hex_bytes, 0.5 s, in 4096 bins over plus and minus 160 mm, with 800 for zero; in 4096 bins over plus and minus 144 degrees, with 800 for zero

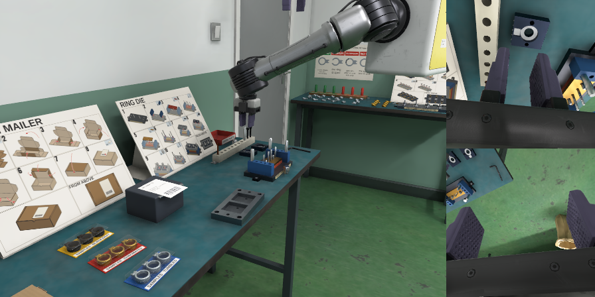R 318 -123 1689, 0 100 0, 73 0 68, 94. L 99 342 1404, 0 100 0, 86 0 -50, 26. Base. Camera 1271, 0 31 95, 100 0 0

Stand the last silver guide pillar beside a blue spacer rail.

800800800800800800000BA65D18B9800800800B8E800800800
